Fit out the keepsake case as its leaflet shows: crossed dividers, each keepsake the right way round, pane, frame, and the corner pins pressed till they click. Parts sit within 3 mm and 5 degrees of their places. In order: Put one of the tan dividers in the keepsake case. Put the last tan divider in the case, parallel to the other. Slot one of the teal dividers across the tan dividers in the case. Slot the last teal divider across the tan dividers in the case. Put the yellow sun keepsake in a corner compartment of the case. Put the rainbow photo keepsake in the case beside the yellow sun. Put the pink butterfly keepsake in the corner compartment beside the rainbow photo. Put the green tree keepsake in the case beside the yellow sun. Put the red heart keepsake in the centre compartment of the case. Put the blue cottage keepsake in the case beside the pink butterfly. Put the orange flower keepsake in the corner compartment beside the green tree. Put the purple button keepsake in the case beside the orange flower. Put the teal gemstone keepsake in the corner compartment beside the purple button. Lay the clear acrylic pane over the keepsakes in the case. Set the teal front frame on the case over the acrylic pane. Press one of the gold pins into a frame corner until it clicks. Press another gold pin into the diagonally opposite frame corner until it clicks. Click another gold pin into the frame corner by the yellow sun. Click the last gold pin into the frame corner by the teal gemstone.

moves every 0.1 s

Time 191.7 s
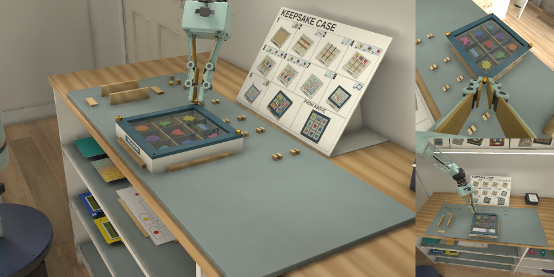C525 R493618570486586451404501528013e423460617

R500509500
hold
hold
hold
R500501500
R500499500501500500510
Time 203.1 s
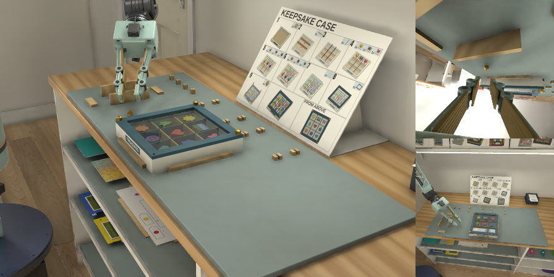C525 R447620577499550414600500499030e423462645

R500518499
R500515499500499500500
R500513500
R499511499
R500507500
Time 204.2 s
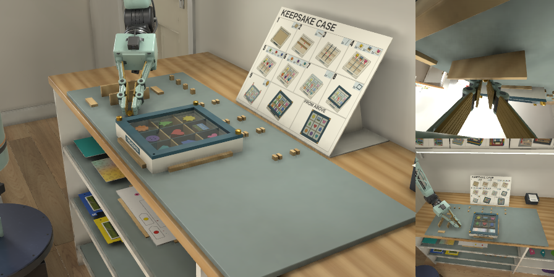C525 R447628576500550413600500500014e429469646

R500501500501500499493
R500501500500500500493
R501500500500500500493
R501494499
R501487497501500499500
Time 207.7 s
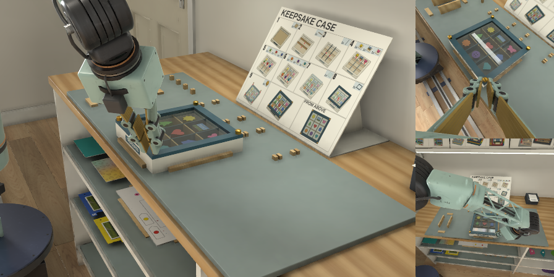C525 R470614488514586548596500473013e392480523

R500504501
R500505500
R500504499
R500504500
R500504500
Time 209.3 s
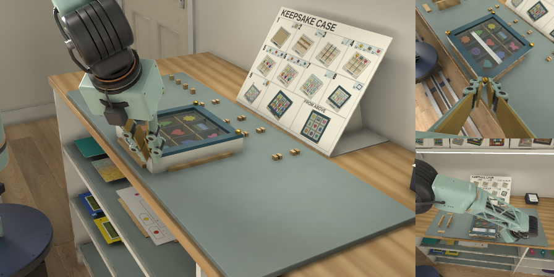C525 R470619489514586549596500473013e393483522

R500502500
R500500500499500500510
R500499500499500500509
hold
hold
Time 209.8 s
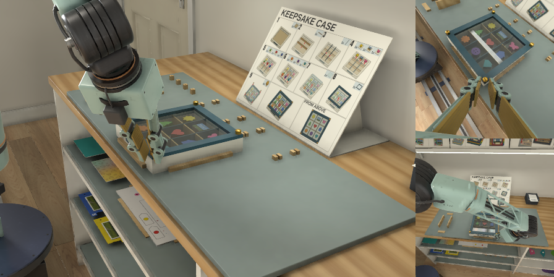C525 R470619488514586548596500473022e393482522

R500498500500500500504
R500488500
R499476498
R497464491
R495461483500500501534
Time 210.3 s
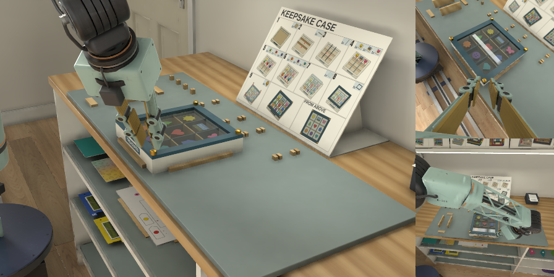C525 R470610487514587548596500472026e390478524

R494462479
R494465480
R495473484
R497482489
R499492495
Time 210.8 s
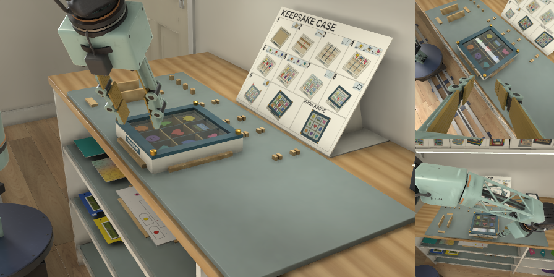C525 R467593478514587548596500472060e386476522

hold
hold
hold
hold
hold
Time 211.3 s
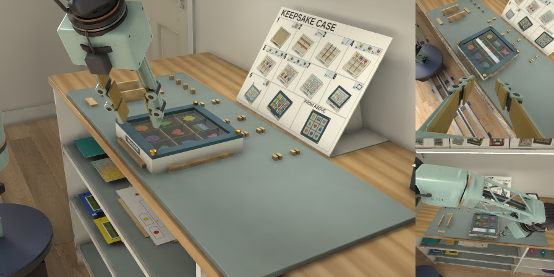C525 R467593478513587548596501473060e386476522

hold
hold
hold
hold
hold
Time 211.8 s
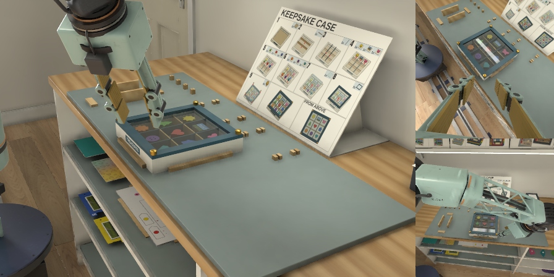C525 R467593478513587548596501473060e386476522

done
